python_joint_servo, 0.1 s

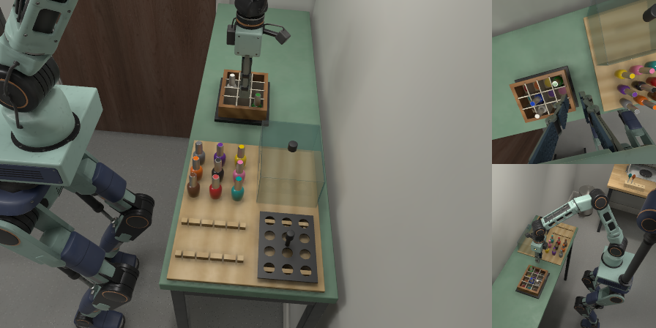R joints 6 27 37 98 -18 60 37, 486 186 141, 1 1 -100, -1 -100 -1, 27. Torso joints 334. Camera 482 -634 779, 2 65 -76, 100 5 7
arm.servo_j([0.112, 0.479, 0.648, 1.719, -0.322, 1.043, 0.651])
arm.gripper.move(0.027)
torso.move(0.334)

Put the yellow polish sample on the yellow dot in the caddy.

arm.servo_j([0.218, 0.435, 0.639, 1.777, -0.295, 1.023, 0.538])
